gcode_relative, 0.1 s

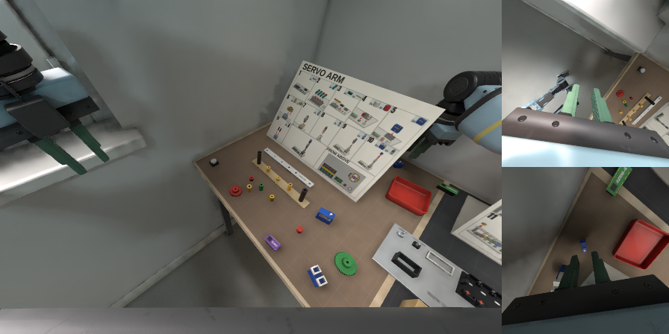R 613 -534 861, -1 -1 -100, -99 11 1, 24. L 401 267 1046, 1 0 -100, 80 -60 1, 24. Base. Head 0 49. Camera 211 0 1247, 66 0 -76, 0 -100 0

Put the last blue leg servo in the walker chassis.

T1 G91 G1 X0.0 Y-0.6 Z-2.6
